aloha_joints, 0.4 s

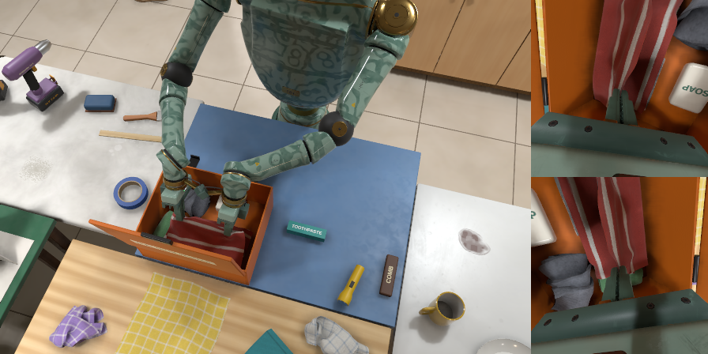R joints 49 18 -44 68 59 -84 -43, 615 -167 100, 39 12 -92, 91 11 40, 2. L joints 64 -5 -74 47 60 -78 -8, 604 -15 99, 40 -3 -92, -91 -11 -40, 2. Torso joints 410. Base. Camera 1025 304 1368, -43 -20 -88, -38 92 -2
[1.121, -0.079, -1.286, 0.819, 1.044, -1.368, -0.133, 0.02, 0.855, 0.312, -0.766, 1.180, 1.038, -1.473, -0.748, 0.02, 0.410, 0.000, 0.000, 0.000]

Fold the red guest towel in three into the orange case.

[1.098, -0.076, -1.281, 0.833, 1.062, -1.389, -0.125, 0.02, 0.833, 0.318, -0.771, 1.193, 1.055, -1.504, -0.731, 0.02, 0.410, 0.000, 0.000, 0.000]
